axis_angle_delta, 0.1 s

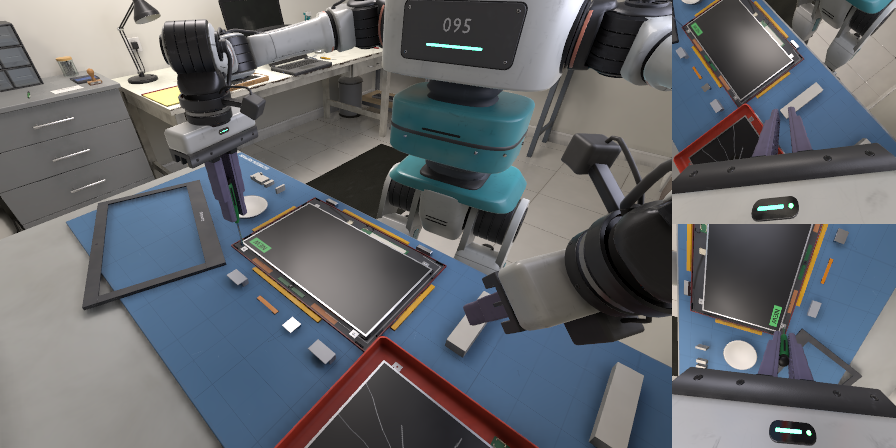R 515 -213 104, 0 0 -100, 100 3 0, 13. L 493 212 119, -30 -40 -87, -80 60 0, 16. Base. Camera 793 226 443, -63 -48 -61, -59 80 -2

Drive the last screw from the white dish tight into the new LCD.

right position: -0.1 0.0 0.0; rotation: 0.00 0.00 1.00 27.5; gripper: 0.0
left position: 0.0 0.0 0.0
base: 0.0 0.0 0.0
